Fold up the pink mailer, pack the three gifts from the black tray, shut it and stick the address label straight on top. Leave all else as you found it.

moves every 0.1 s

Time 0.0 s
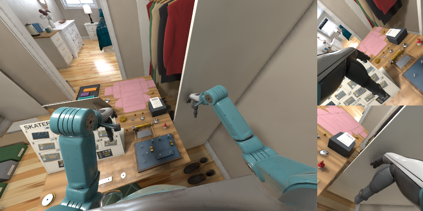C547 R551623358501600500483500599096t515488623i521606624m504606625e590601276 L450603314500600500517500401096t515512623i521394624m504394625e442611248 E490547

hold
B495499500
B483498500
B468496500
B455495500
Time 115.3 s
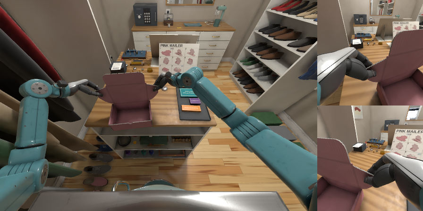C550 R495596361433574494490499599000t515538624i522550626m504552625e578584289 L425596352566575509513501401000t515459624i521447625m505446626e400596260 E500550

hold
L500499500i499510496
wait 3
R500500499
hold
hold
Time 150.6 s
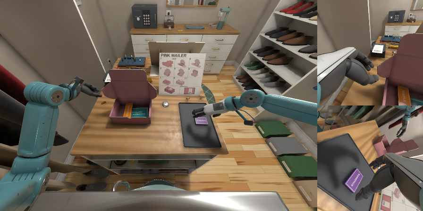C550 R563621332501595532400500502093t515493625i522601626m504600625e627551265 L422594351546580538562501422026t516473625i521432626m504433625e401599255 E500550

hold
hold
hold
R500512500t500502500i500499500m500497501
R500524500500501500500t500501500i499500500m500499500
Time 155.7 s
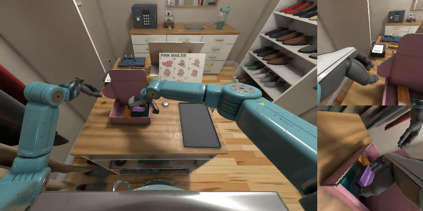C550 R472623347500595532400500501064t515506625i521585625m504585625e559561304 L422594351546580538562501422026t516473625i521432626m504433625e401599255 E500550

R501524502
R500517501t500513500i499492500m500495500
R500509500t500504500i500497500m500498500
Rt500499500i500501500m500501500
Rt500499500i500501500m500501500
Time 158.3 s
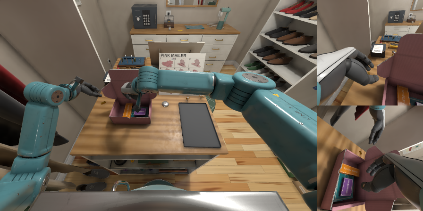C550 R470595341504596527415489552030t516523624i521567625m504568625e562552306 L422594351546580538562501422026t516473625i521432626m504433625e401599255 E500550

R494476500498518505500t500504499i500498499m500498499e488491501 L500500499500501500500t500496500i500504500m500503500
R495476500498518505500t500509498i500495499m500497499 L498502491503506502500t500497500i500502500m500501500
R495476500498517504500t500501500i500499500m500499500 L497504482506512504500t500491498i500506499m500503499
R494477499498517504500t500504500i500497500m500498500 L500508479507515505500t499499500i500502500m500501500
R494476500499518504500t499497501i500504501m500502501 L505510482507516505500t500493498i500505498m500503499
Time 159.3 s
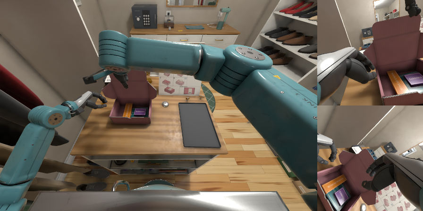C550 R465571344502598518468484593026t515526624i521567625m504568625e546536306 L431605341550580533519527406010t516464623i521440625m504438625e395600237 E500550

R497485519498518504500e482480494 L514518500507516505500t499506502i500496501m500500501
R498489522499517504500e481488494 L509521500507515504500
R499491524499517504500 L504520500506513504500
R499492527499514503500 L501513499504508502500
R499493529500510502500 L500504500
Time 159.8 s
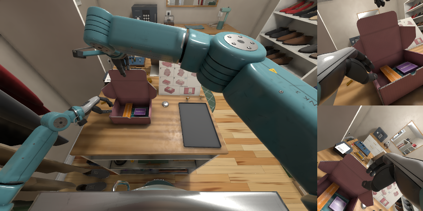C550 R464565356501599514498486599026t515526624i521567625m504568625e535529302 L434613341551580531496538407016t515468625i521438625m504438625e390595235 E500550

R500501527500505501500 L501500500500501500500
R500508522
R500508513 L500500500
hold
hold
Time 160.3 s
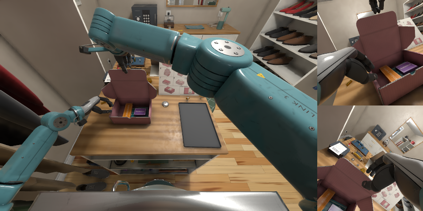C550 R464567364500599514500486599026t515526624i521567625m504568625e529530300 L434613341552580530496537407016t515468625i521438625m504438625e390595236 E500550

hold
hold
Le510508499
Le520516499
Le525519500
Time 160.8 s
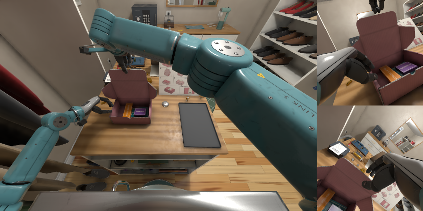C550 R464567364500599514500486599026t515526624i521567625m504568625e529530300 L434613341552580530496537407016t515468625i521437625m504438625e394599235 E500550

Le526518501
Le520513502
hold
hold
hold
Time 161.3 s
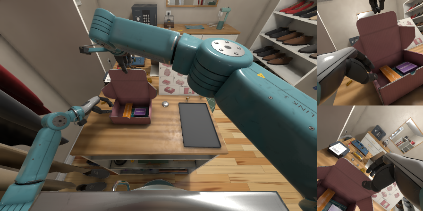C550 R464567364500599514500486599026t515526624i521567625m504568625e529530300 L434613341551580530496537407016t515468625i521437625m504438625e401604236 E500550

hold
hold
R500508499501500500500 L500504500
R499516498502500500500 L500508500
R500519497502500500500 L500510500
R500516497502500500500 L500508500
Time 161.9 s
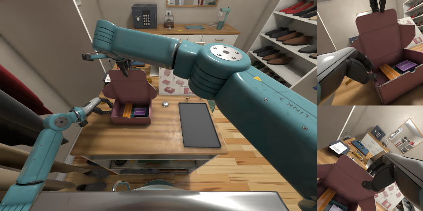C550 R464571363500599516501484599026t515526624i521567625m504568625e531533301 L434615341552580530496537407016t515468624i521437625m504438625e402604235 E500550

R500510498 L500507500
Lt498503500
Lt497504500
Rt500502500i500497500m500497500 Lt495504500
Rt500505500i500495500m500495500 Lt495505501
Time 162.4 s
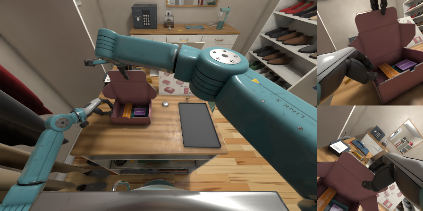C550 R464574363500598517500483598026t515526624i521567625m504568625e531535301 L434616341552580530496537407014t518466623i521437625m504438625e402604235 E500550

Ri500495500m500495500 Lt494505501
Rt500504500i500495500m500494500 Lt494506501
Rt500504500i500495500m500494500 L499503500t493506501
Ri500495500m500494500 Lt493506501
Rt500504500i500494500m500494500 Lt492507501
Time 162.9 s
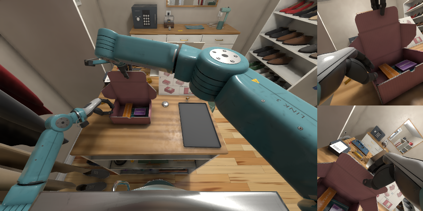C550 R464574363500598517500483598011t515533624i521559626m504559626e531535301 L434616341552580530496538407014t518467624i521437625m504438625e402604235 E500550

Rt500504500i500494500m500499499
Rt500504500i500494499 Lt492507501
Rt500504500i500494499 Lt491508501
Rt500504500i500499499m500501500
Rt500502500i500501500
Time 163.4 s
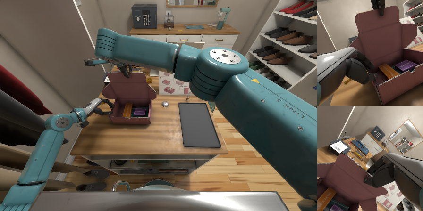C550 R464574363500598517500483598003t515537624i521553625m504558625e531535301 L434616341552580530496538407015t516467624i521437625m504438625e402604235 E500550

Rt501508497i499494498m500498499 Lt491508501
Rt502516493i499487495m500494498 Lt491509502
R499501500501501500500t503523490i498481492m501492497
R499502495508501500500t502521490e508499502 Lt490509501
R499505489515500500500t502521490i497482491
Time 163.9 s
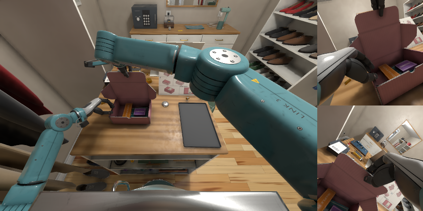C550 R463575362500598522501478598000t517540623i526552625m505554624e532535302 L434616341552580530496538407015t515468625i521437625m504438625e402604235 E500550

R500507486518500500500t500522490i494483492 Lt491509500
R500509487518500500500e508516503 L498505500
R501511489518500499500t501521491i498482491m500495497e505523502
R502513490518500499500e503525501
R503515491518501499500e501527499 Lt491510500
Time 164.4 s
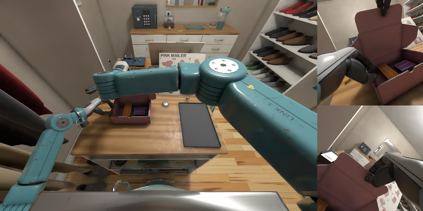C550 R463576356500584554500446584000t515542623i519554625m505555624e536542304 L435616341552580530496538407015t515468624i521437625m504438625e402604236 E500550

R502517492517501499500t503519492i501480491m500493497e499528497
R502520494517501499500t503520491i501481492m500493497e497529495
R502523496517501499500e497531493
R502525499517501499500e496532491 Lt491511501
R503526500516501499500t502513494i503482493m500493497e496532490
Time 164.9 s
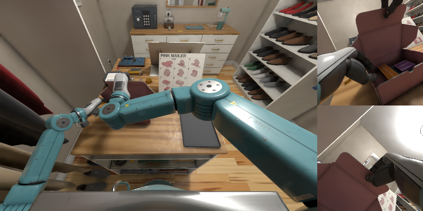C550 R463580352500563577501423563000t515546621i516557626m504558625e534556301 L435616342552580531496538408015t515468624i521437625m504438625e402605236 E500550

R502523498511501499500t501504498i502494498m500497499e497526491
R501517495506501499500t500501500i500499500m501500500e497519493
R500515495503501500500t500501499i499501500m500501500e498516494 Lt492511501
R500515497t500502499i499499500e499515494
R500516501t500501499i500499499e500514494
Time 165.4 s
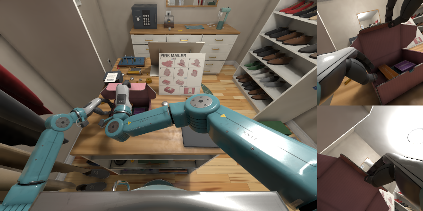C550 R463587349500549587501413549004t515542623i517560627m504560625e533566297 L435616341552580530496538407016t515469624i521437625m504438625e402604235 E500550

R500516503t500500499i499499499m500500499e500513494
R500517505t500493500i500507498m500506499e500513494
R500518506t500496500i501502498m500501499e500513494 Lt492511502
R501517507t500490500i502505496m500505499e500512494
R501515507499500499500t500483501i502509497m500509500e500510494
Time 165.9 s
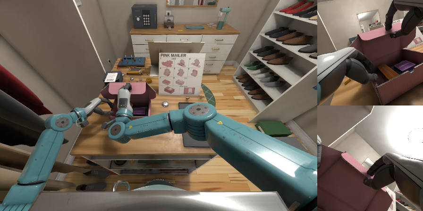C550 R462594350500549587501413549019t515533623i518566625m504569625e532572294 L434616341552580531496538407017t515469625i521437625m504438625e402604235 E500550

R501511506t501482500i503510497m500509499e500507496
Rt500491500i503509499m500506499 Lt492510500
R500503502t500499501i503501502
Ri501498503m500498500
Ri500495503m500496501 Lt492509500
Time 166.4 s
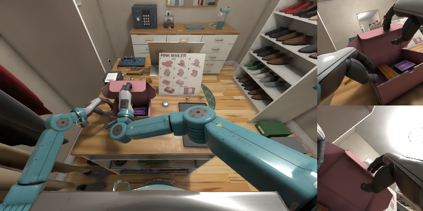C550 R463596351500549587500413549044t515520624i522577625m504580624e532574293 L434616341552580530496538407017t515470625i521437625m504438625e402604235 E500550

R500504503t500503500i500499501m500501501
R500508505t500498500i500498500m500499501
R500512508t500496500i500500499m500497500e498508495
R500513510e498510493 Lt492508500
R500508506m500495500e500510494
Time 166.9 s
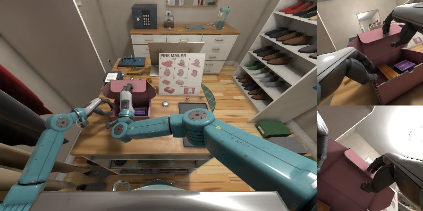C550 R463599353500549587500413549044t515519625i521577625m504580626e532576291 L435616341552580530496538407017t515470624i521437625m504438625e402604235 E500550

R500495493m500494499e505510497
R500482484m500494499e509510498
R500473486497500500500m500495499e508505500
R500471493494501500500e506497504 Lt493507501
R500476499489501500500e503491507 Lt497503501
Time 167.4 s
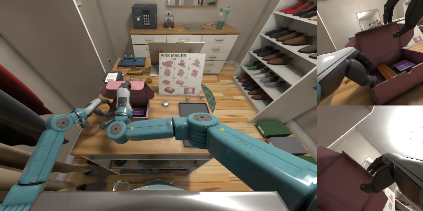C550 R463590348500553585501415553043t515517625i521576625m504574625e536579291 L434617341552580530496537407022t510475625i521437625m504438625e402604235 E500550

R503483499486500500500m500499500 L499497502t500506500i500495500m500495500
R512493489491500500500m500502500 L497486507t501512499i500489500m500489500
R521501481496499500500m500503500 L492476511499501501500t502515499i500487500m500487500
R529504485495497500500 L479474510495505504500t504507499
R533504494491495501500e540504507 L467477508491509507500t504499500
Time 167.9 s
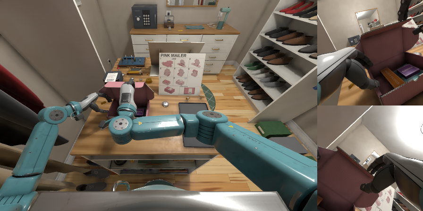C550 R469586342499565576500424565044t515517625i521576625m504576625e545579294 L432610344551581528494536407046t511487624i521426625m504426625e397600242 E500550

R534504500487493502500m500501501e544501507 L463478511490511508500t503495500
R533503502485492502500m500500501e546499504 L468478518489511508500m500499500
R533503503485492502500e546498501 L481478529489511508500
R534503504485491502500m500499500e546496499 L492479538489511508500t501499500
R534503504484491502500 L502483543489511508500
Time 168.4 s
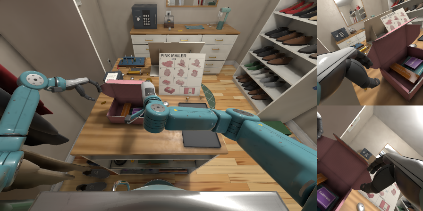C550 R488589341486583554490445583044t515517625i521576625m504577626e569579295 L417598355540592499469512406045t514483624i521424625m504424625e389582267 E500550

R533502505484491502500 L508487542490511508500
R531503509485491502500 L512493536492509507500
R527504515485491502500 L512497526495506506500i501500500
R520505523485491501500 L508499513498503503500
R514505530485491502500 L502500504
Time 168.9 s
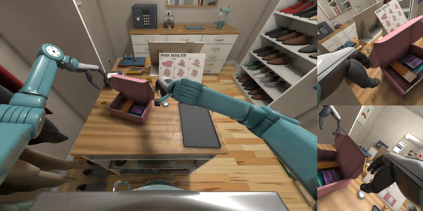C550 R503591347477594525477469592044t515517625i521576625m504577626e588573293 L421595370529594481454496411044t515483624i521424625m504423625e401566291 E500550

R509506533484491502500e505481508
R506505533484491502500e496481511 Li499499500
R501505534485491502500e486483513
R495505533486492503500
R491504530486493502500
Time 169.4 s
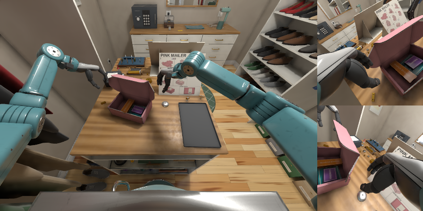C550 R505594363472596494462495592044t515517625i521576625m504577626e584564299 L421595371529594482455497411045t515483624i521424625m504423625e401566290 E500550

R490503523489494502500
R494502512494496501500
hold
hold
hold
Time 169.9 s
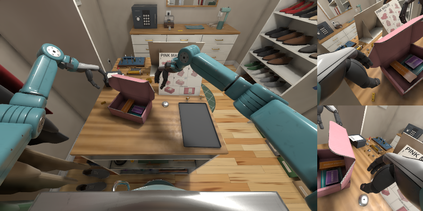C550 R502595369471594482456504590044t515517625i521576625m504577626e574560303 L421595371529594482455497411045t515483624i521424625m504423625e401566291 E500550

hold
hold
hold
hold
hold
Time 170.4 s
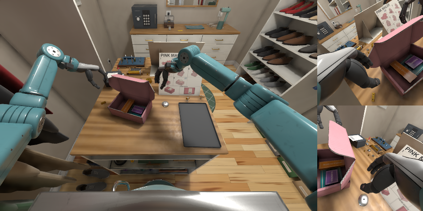C550 R502595369471594482457504590044t515517625i521576625m504577626e575561303 L421595371529594482455497411045t515483624i521424625m504423625e401566290 E500550

Le507504503
hold
Li501500500e508504503
hold
hold
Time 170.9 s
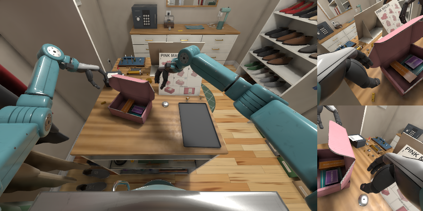C550 R502595369471594482457504590044t515517625i521576625m504577626e575561303 L421595371529594482455497411045t515483624i522424625m504423625e404568292 E500550

hold
Li499500500
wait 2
L492505495500498500500
L483511489499495498500
L482518487499490496500
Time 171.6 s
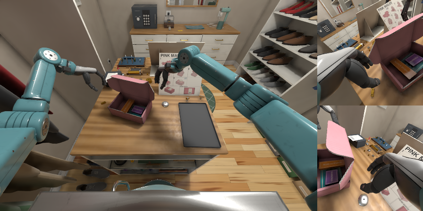C550 R502595369471594482457504590044t515517625i521576625m504577626e575561303 L417598368532593483460497409044t515483624i521424625m504423625e402571289 E500550

L486523488500485494500
R503500502 L494528490500483493500
R507500504 L500530493500483493500
R510500505499500500500 L504531496500483493500
R511500504 L506530496500483493500
